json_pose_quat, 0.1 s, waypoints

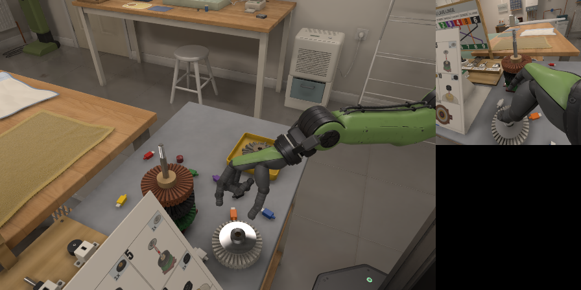R 496 -116 127, 42 50 -76, 78 -62 3, 35, tips 15 12 125, 14 81 126, 6 44 74, -10 40 66. Camera 604 251 594, -15 -76 -63, -98 21 -1
{"arm": {"position": [0.496, -0.116, 0.127], "rotation": [0.139, -0.843, -0.411, -0.319], "gripper": 0.035, "thumb": [0.015, 0.012, 0.125], "index": [0.014, 0.081, 0.126], "middle": [0.006, 0.044, 0.074], "ring": [-0.010, 0.040, 0.066]}}

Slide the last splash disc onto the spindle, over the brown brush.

{"arm": {"position": [0.493, -0.110, 0.079], "rotation": [0.139, -0.843, -0.412, -0.317], "gripper": 0.036, "index": [0.014, 0.080, 0.126], "middle": [0.006, 0.044, 0.073], "ring": [-0.010, 0.040, 0.065]}}
